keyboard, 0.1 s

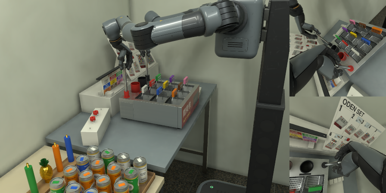R -14 446 1637, 14 97 -18, -57 23 79, 24, tips 16 26 123, 25 67 125, 6 66 124, -13 42 60. L -129 443 1393, -13 97 -19, -56 -23 -80, 23, tips 16 -28 123, 26 -70 125, 6 -65 123, -13 -41 61. Base. Camera 741, -2 40 91, 100 5 0

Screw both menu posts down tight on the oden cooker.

R> f1 q11 x1 middle 0 -1 1 ring 0 0 2 L> f1 q12 x1 thumb 0 -2 1 middle 0 1 -1 ring 0 0 1 B 0 0 0.1
